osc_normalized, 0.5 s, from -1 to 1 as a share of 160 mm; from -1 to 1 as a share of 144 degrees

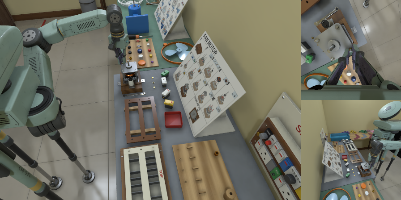R 516 384 132, 0 0 -100, -87 49 0, 7. Base. Camera 571 -477 770, 6 66 -75, 99 -14 -4

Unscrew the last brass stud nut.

[-0.039, -0.003, 0.001, 0.001, -0.001, 0.417, 0.92, 0.000, 0.000, 0.000]
